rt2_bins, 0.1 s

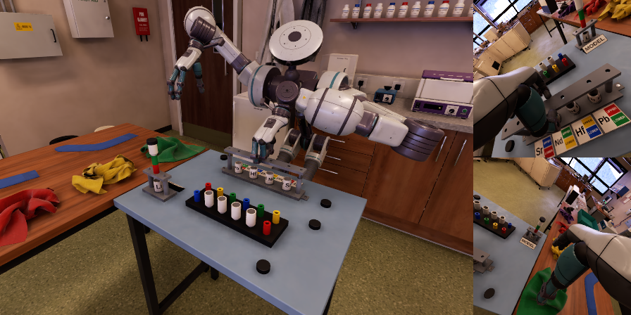R 658 -218 1151, 0 0 -100, 100 0 0, 119, tips 21 -14 152, 30 130 154, 6 130 155. L 651 136 946, -2 0 -100, -100 -2 2, 17, tips 25 -32 133, 26 -83 135, 9 -56 78. Camera 1387 544 1374, -73 -52 -45, -59 81 1

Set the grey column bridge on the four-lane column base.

0 128 128 128 128 128 128 0 128 128 128 128 128 128 128 128 128 128 128 127 128 129 128 252 128 128 128 128 128 128 128 128 128
